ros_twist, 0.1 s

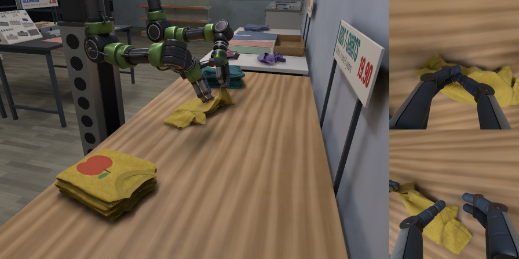R 492 -191 142, 42 35 -84, 26 -93 -25, 32, tips 0 -25 145, 12 24 147, -12 24 147. L 504 42 109, 22 -12 -97, -23 -97 7, 0, tips 0 4 144, 12 4 144, -12 -6 146. Base. Camera 736 -1169 504, -26 85 -45, 96 29 0

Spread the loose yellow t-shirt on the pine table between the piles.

right_twist: {linear: {x: 0.005, y: 0.062, z: 0.001}, angular: {x: 0.00, y: 0.00, z: 0.00}}
right_gripper: {position: 0.032}
right_thumb: {thumb_x: 0.000, thumb_y: 0.000, thumb_z: 0.000}
right_index: {index_x: 0.000, index_y: 0.000, index_z: 0.000}
right_middle: {middle_x: 0.000, middle_y: 0.000, middle_z: 0.000}
left_twist: {linear: {x: -0.047, y: 0.094, z: 0.063}, angular: {x: -0.05, y: -0.07, z: 0.03}}
left_gripper: {position: 0.000}
left_thumb: {thumb_x: 0.000, thumb_y: 0.000, thumb_z: 0.000}
left_index: {index_x: 0.000, index_y: 0.000, index_z: 0.000}
left_middle: {middle_x: 0.000, middle_y: 0.000, middle_z: 0.000}
cmd_vel: {linear: {x: 0.000, y: 0.000}, angular: {z: 0.00}}
